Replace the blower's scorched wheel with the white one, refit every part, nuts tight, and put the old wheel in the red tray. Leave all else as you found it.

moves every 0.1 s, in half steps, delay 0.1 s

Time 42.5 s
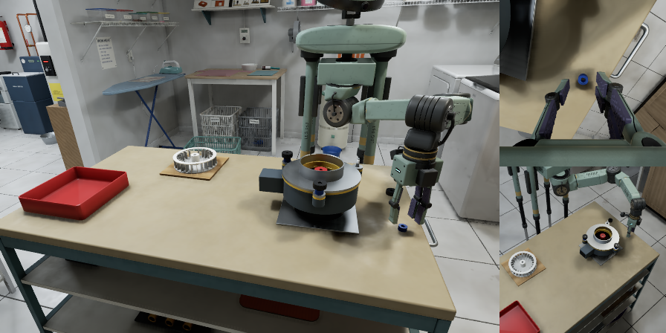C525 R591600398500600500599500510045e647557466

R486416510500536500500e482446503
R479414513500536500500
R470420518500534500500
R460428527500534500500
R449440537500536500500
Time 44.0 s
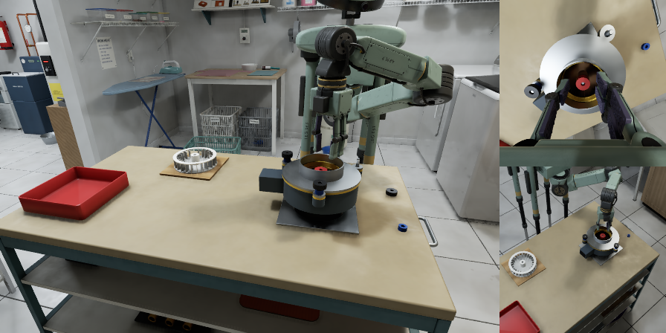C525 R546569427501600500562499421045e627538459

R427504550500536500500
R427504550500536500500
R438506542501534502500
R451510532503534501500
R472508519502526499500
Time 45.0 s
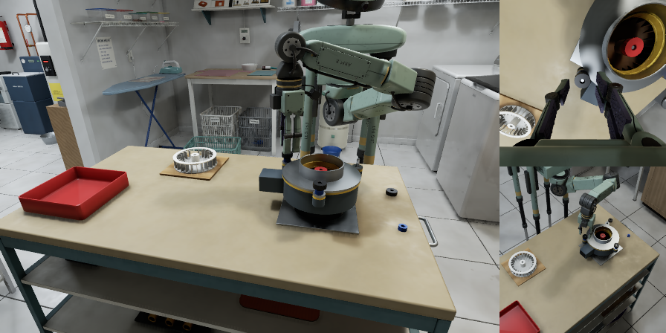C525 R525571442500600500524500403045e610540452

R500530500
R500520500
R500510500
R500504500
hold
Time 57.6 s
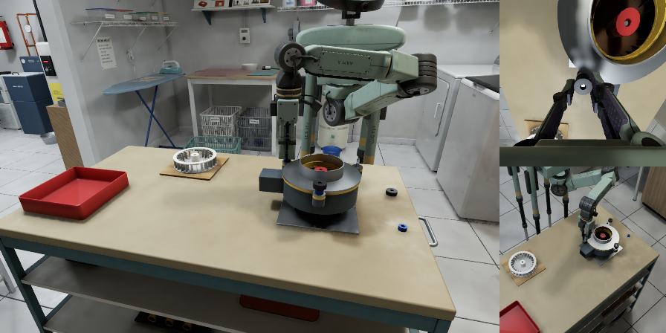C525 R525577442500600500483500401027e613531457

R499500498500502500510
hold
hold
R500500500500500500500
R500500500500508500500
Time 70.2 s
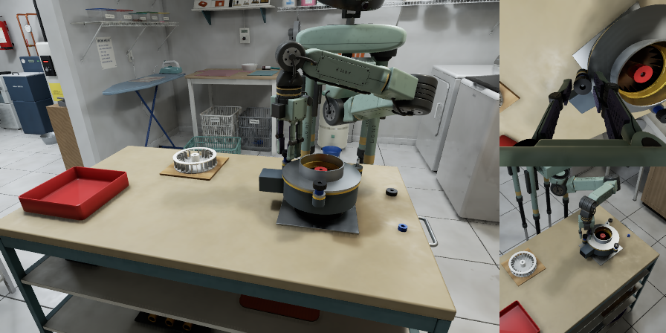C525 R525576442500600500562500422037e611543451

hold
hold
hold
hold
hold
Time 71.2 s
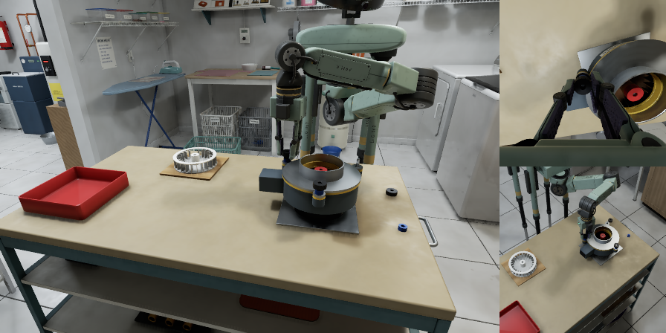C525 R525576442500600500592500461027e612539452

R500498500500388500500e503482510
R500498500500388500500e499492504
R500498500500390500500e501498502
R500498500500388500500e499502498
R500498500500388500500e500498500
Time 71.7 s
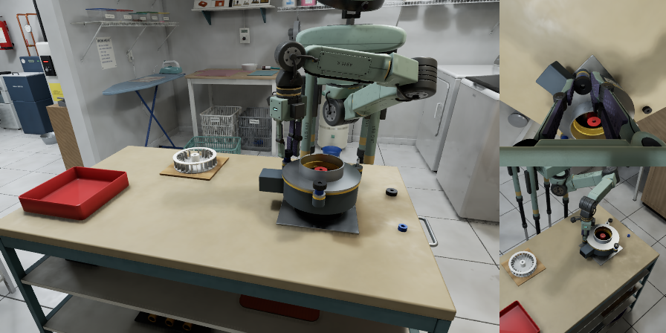C525 R525576442500600500579500561027e613533456

R500498500500390500500e499502498
R500498500500390500500e500500500
R500496500500390500500e500502500
R500496500500388500500e497504499
R500496500500388500500e498498501
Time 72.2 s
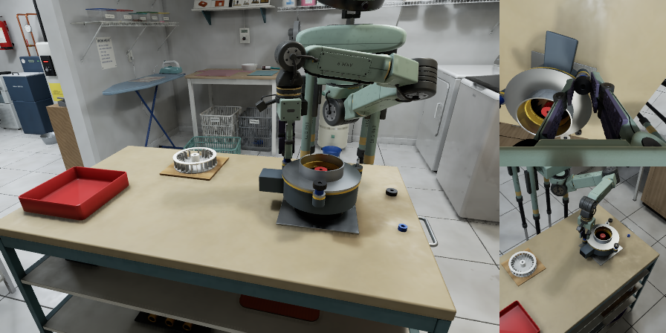C525 R525576442500600500488500599027e613534455

R500496500500388500500e499494503
R500496500500388500500e499492504
R500496500500390500500e497500499
R500496500500388500500e499500498
R500496500500390500500e497500499
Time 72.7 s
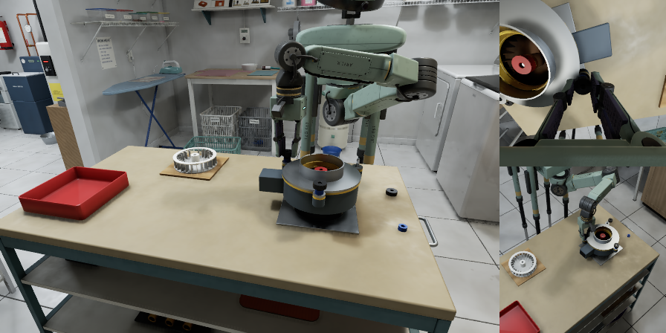C525 R525576442500600500408500538027e613534455

R500496500500390500500e497502499
R500494500500388500500e501498502
R500494500500390500500e497502499
R500494500500390500500e499492504
R500494500500390500500e500486506
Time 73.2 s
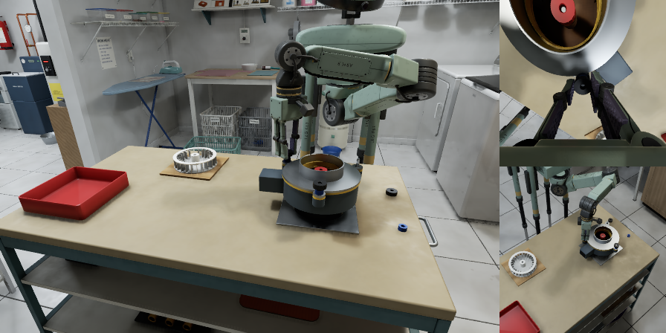C525 R525576442500600500420500440027e613534455

R500494500499386498500e498484507
R500498500499408498500
R500502500500450500500
hold
hold
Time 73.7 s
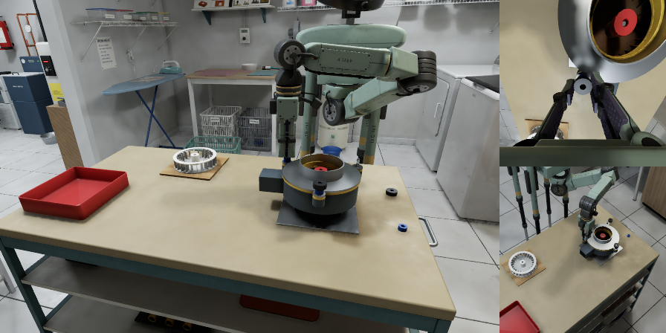C525 R525575442500600500483500401027e613530458

hold
R498480501500514500500
R496462508500528500500
R481474533500542500500
R466496559500554500500e470514484
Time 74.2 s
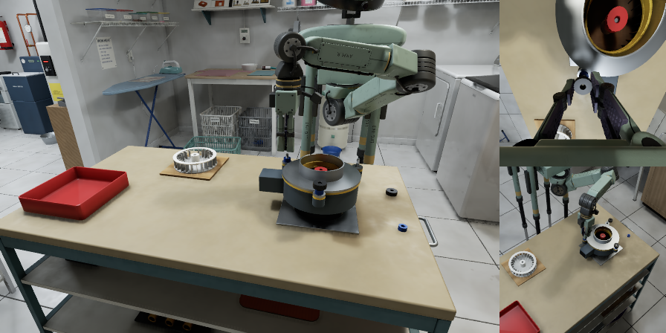C525 R525570443500600500469500405027e612529458

R454520575500560500500
R453540577500560500500
R457560572500560500500
R464576559502558499500
R474590544503558501500
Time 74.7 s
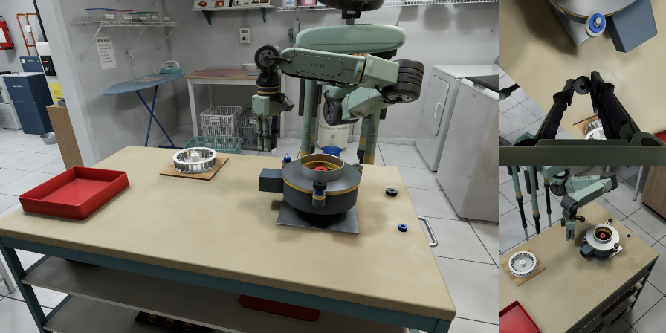C525 R513581463501600499423500436027e602534452

R480598531501560502500e479566471
R491592518501560502500e486568475
R494582508500556500500e492558481
R499560503500540500500e496542489
R501536502500522500500
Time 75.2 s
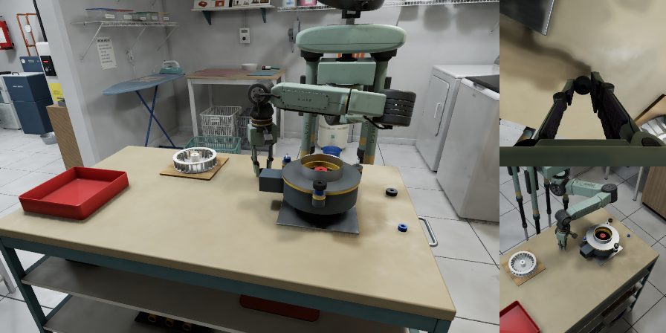C525 R509605469500600500401500485027e596550446

R501516502
hold
R499500498500500500500
hold
hold
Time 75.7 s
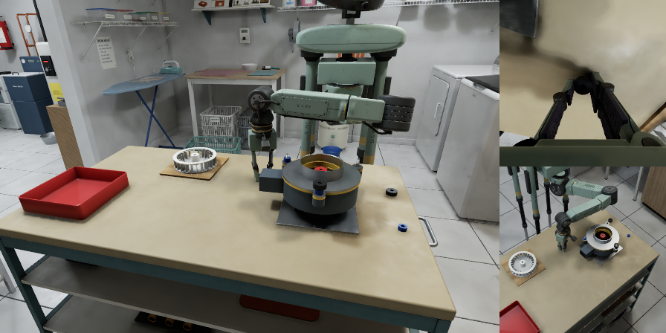C525 R509608469500600500400500491027e596554445

R500500500500500500518
hold
hold
hold
hold
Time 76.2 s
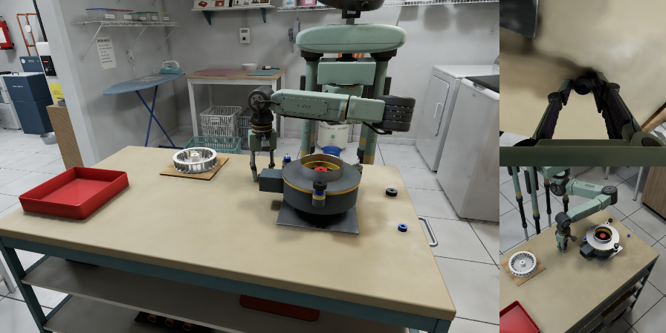C525 R509608469500600500400500491045e596554445

hold
R500496500
R500474500500506500500
R502448499500516500500
R503422497500536500500
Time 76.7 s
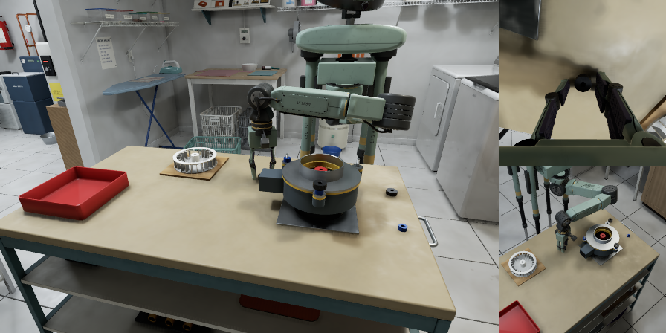C525 R509604469500600500400500495045e596553445

R505404490500556500500
R511398482500566500500e504464511
R518400469500568500500e513458515
R529412451500568500500e521472512
R539430436500568500500e533478513
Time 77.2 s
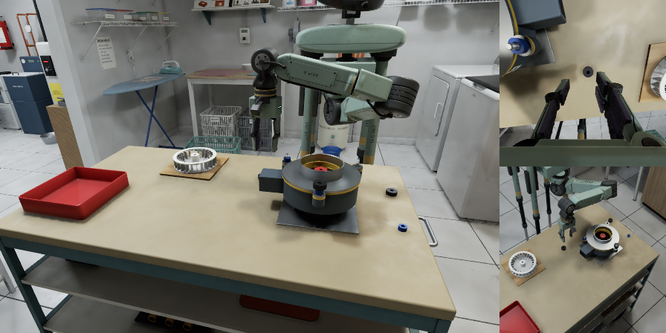C525 R512578463500600500412500547045e597544448

R547458421500568500500e546480515
R550482418499568498500e548490512
R543502430499568498500e538498509
R530512449500562500500e529502506
R516510470498540501500e518504503
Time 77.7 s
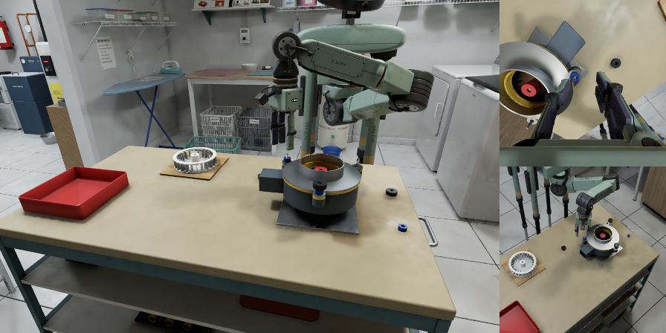C525 R525572443500600501462499593045e610541451

hold
hold
hold
R500520500
R501538502
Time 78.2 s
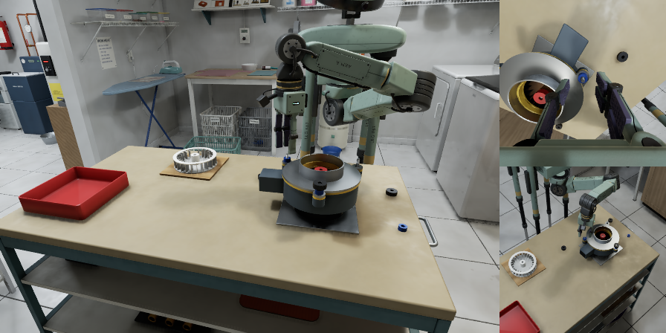C525 R525572442500600500468500595045e610541451

R500538500
R500528500
R500516500
hold
hold
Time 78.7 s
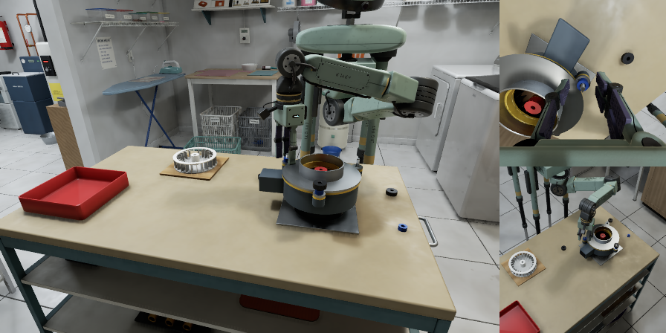C525 R525580442500600500468500595045e612545450

R500500500500500500463
hold
hold
hold
hold
hold
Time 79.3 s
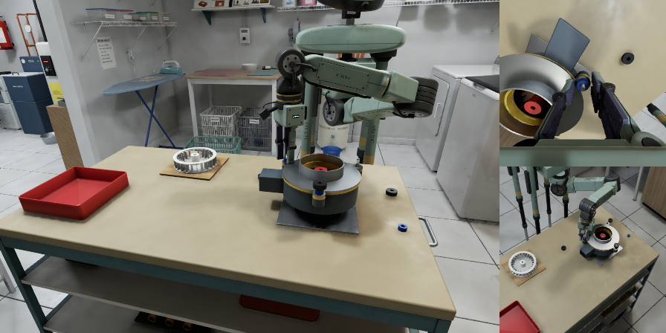C525 R525580442500600500468500595025e612545450

hold
hold
hold
hold
hold
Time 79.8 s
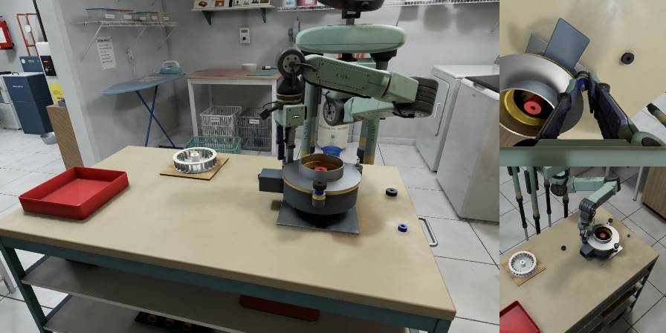C525 R525580442500600500468500595017e612545450

hold
R500484500
R500468500500502500500
R499458503500508500500
R495458504500518500500
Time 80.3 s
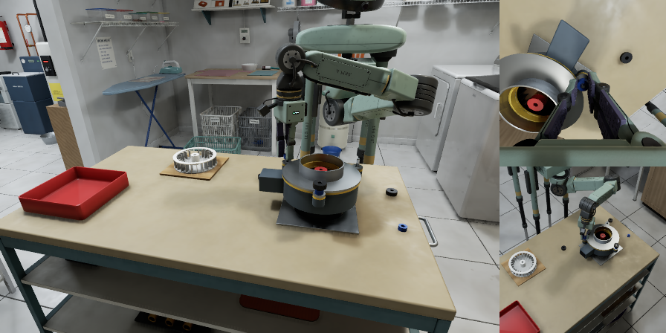C525 R525577442500600500469500595017e611543451

R478472515500534500500
R454488529500548500500
R433504541499554498500
R421516549500554500500e432486496
R418532553500552500500e432488498
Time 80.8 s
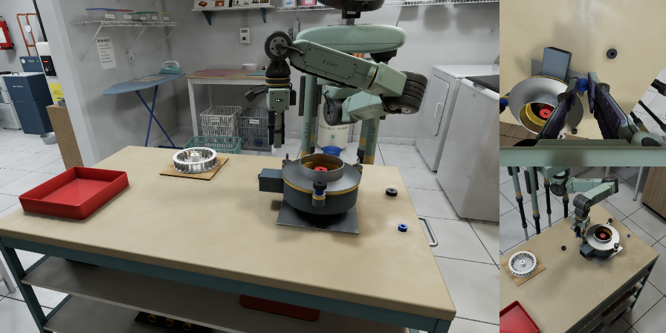C525 R516571448500600500503500600017e601541449

R423544549501552502500
R433560541501552502500
R444576536501554502500
R456588528501554502500
R469594520501554502500
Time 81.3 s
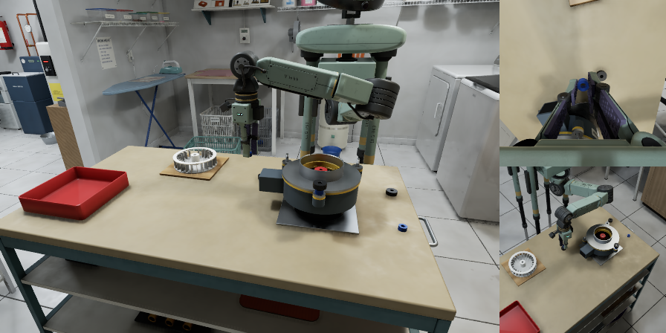C525 R497585460501600500551500586017e583546447

R483588512500554500500
R492576507500552500500
R496552501501534502500
R500534500501516502500
R500516500500506500500
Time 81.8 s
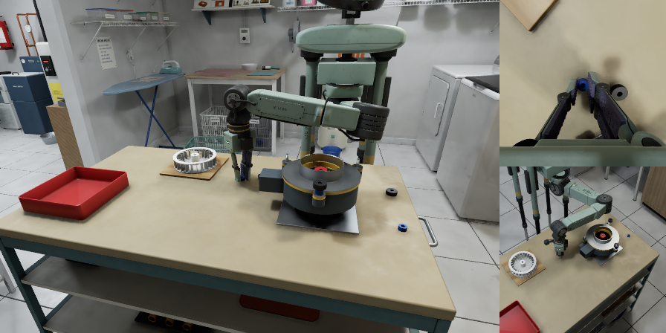C525 R492606463500600500584500555017e579559444

hold
hold
R500500500500500500528
hold
hold
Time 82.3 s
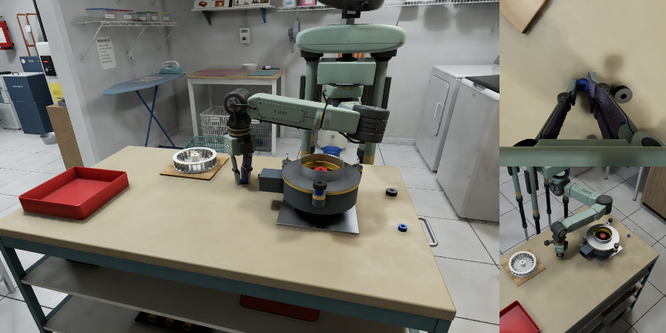C525 R492608463500600500585500552018e579560444

hold
hold
hold
R502486499500508500500
R501462497500522500500
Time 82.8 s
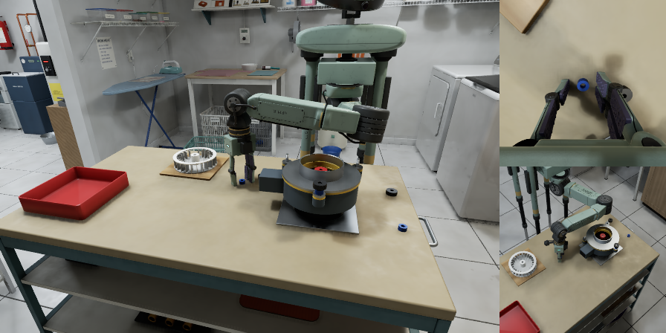C525 R492608463500600500585500552045e579560444

R504436492500530500500e504460507
R510416486500532500500e510436514
R518406476500534500500e517442514
R526408461500534500500
R536416447500534500500
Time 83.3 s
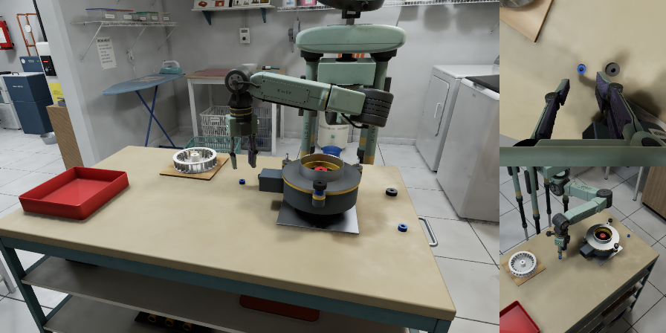C525 R494590460500600500596500528045e582549446

R545430436500534500500e541458512
R550444426500534500500e545464511
R555456420500534500500
R558472415499534498500
R560484415499532498500e540486509
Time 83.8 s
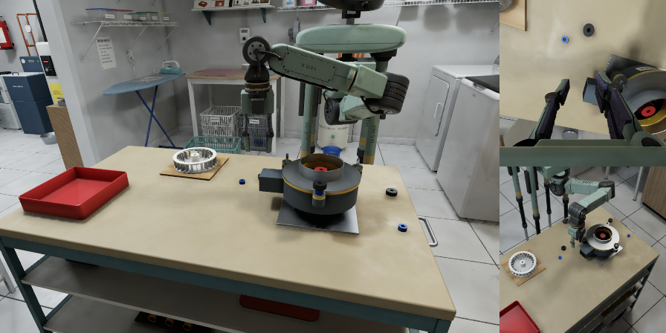C525 R507572442499600500600501496045e592541448

R561490412500534500500e541484510
R561494412498534501500
R559500413498534501500
R561500412497534499500
R560500415497534499500
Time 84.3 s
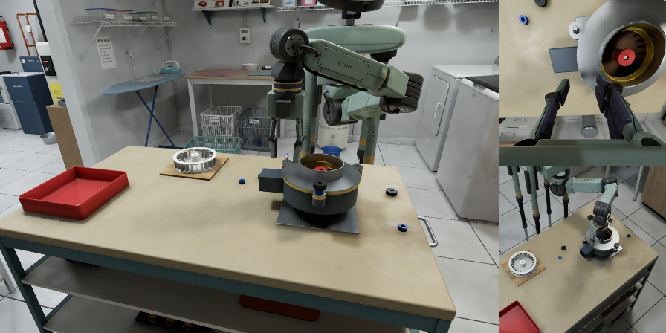C525 R523569418499600501594501465045e601541449

R558500415500534500500
R550506426500534500500
R534514448497534499500
R520514469497528499500
hold
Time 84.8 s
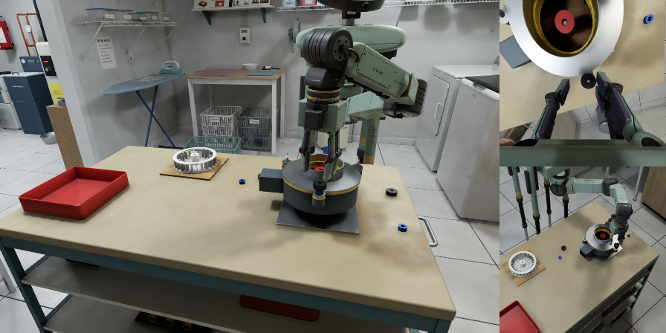C525 R538570398500600501578501437045e603544449

R501502497
hold
hold
R498514501e509494503
R498528501e514492504
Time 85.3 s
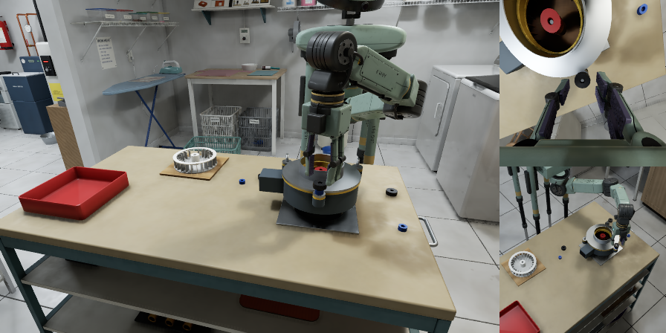C525 R539571396500600500574500433045e603545448

R501528502e514496504
R502522499e509506501
R500512500
hold
hold
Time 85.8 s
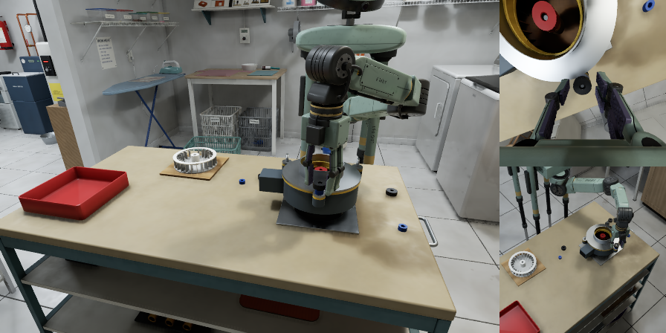C525 R538577396500600500574500433045e606545449

R500500500500500500472
R500500500
hold
hold
hold
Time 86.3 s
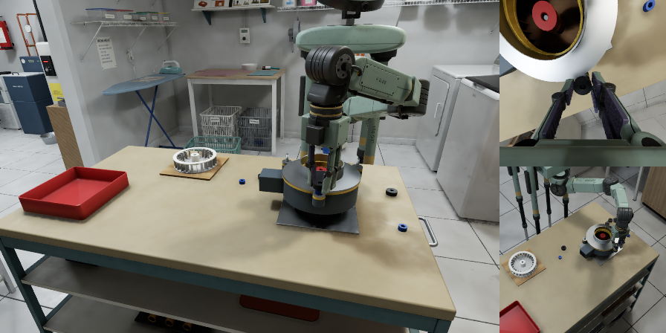C525 R538577396500600500574500433028e606545449

hold
hold
hold
hold
hold
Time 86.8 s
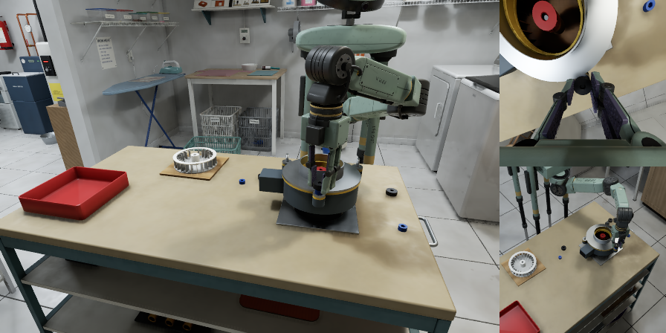C525 R538577396500600500574500433027e606545449

R500500500500454500500
R500500500500408500500
R500500500500392500500
R500500500500388500500
R500500500500390500500
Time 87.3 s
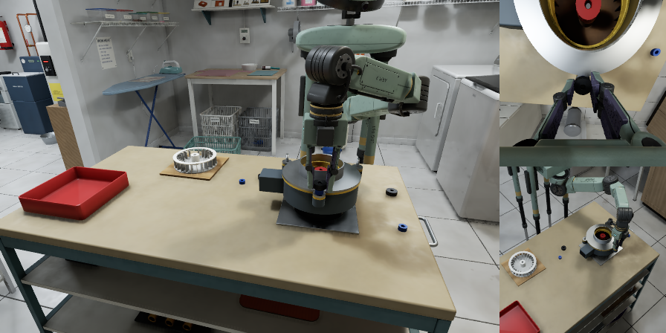C525 R538577396500600500600500492027e606543450

R500500500500390500500
R500500500500390500500
R500500500500390500500
R500500500500388500500
R500500500500388500500
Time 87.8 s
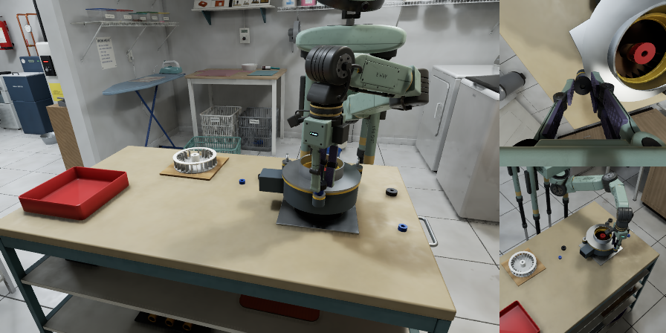C525 R538577396500600500558500582027e606539451

R500500500500388500500
R500500500500390500500
R500500500500388500500
R500500500500388500500e499490504
R500500500500392500500e499500498
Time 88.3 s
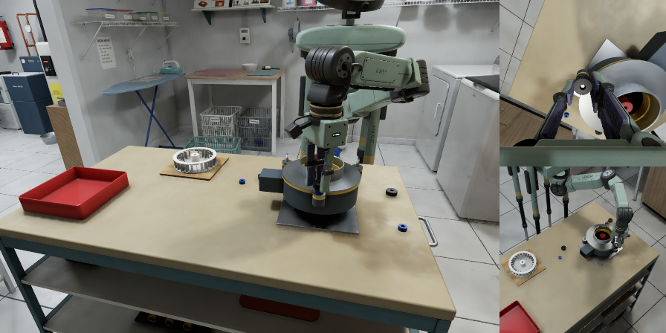C525 R538577396500600500458500591027e606534453

R500500500500388500500
R500500500500386500500e499502498
R500500500500388500500
R500500500500388500500
R500500500500388500500e502504499
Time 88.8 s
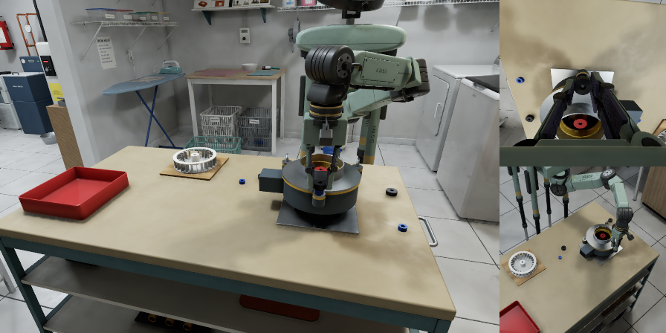C525 R538577396500600500400500498027e606533454

R500500500500390500500
R500500500500390500500e500500500
R500500500500390500500e501506497
R500500500500390500500
R500500500500386500500e500502500
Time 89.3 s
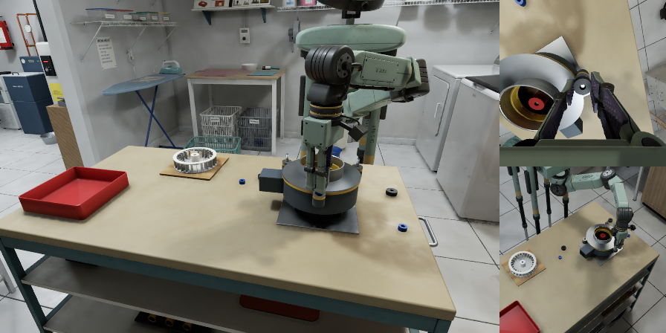C525 R538577396500600500442500419027e606534453

R500500500500388500500e501506497
R500500500500392500500
R500500500500398500500
R500500500500434500500
R500500500500476500500
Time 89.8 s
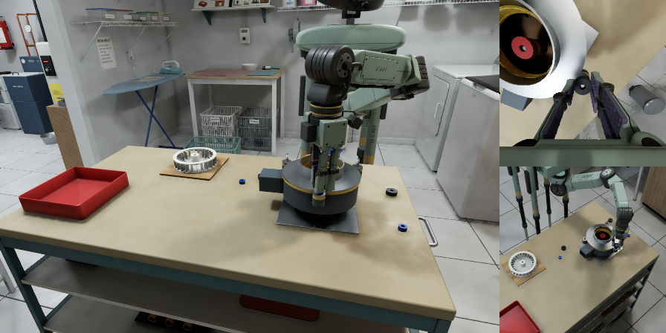C525 R538577396500600500536500407027e606532454

hold
hold
R500500500500500500510
hold
hold
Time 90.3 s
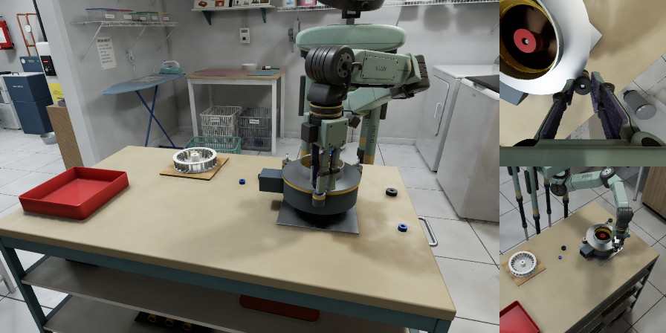C525 R538577396500600500540500408034e606532455

hold
R500500500500508500500
R500500500500546500500
R500500500500588500500
R500500500500606500500
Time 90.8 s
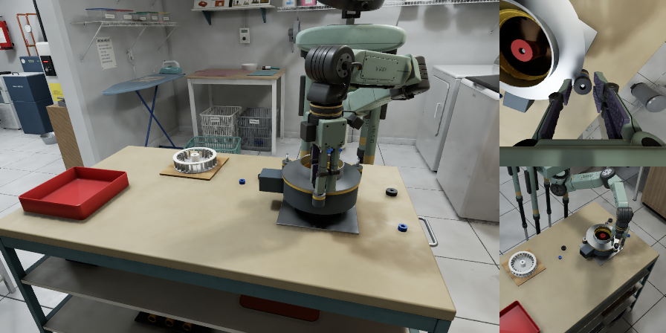C525 R538577396500600500506500400037e606533454

R500500500500610500500
R500500500500610500500
R500502500500610500500
R500500500500610500500
R500500500500612500500
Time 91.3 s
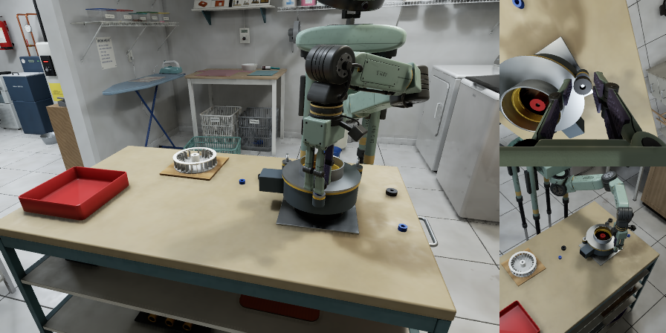C525 R538577396500600500423500436037e606537452

R500500500500610500500
R500500500500610500500
R500500500500610500500
R500500500500612500500
R500500500500612500500
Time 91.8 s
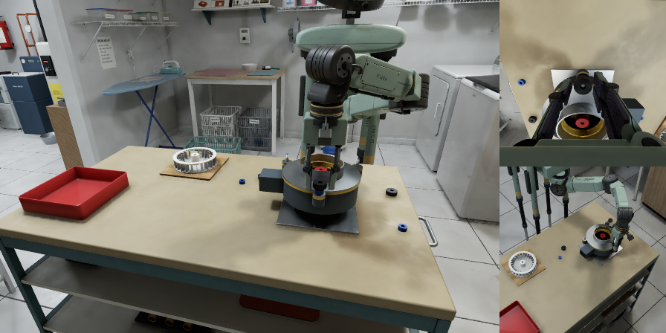C525 R538577396500600500410500544037e606542450

R500502500500610500500
R498500501500612500500
R498500501500612500500
R500500500500608500500e501496502
R500500500500610500500
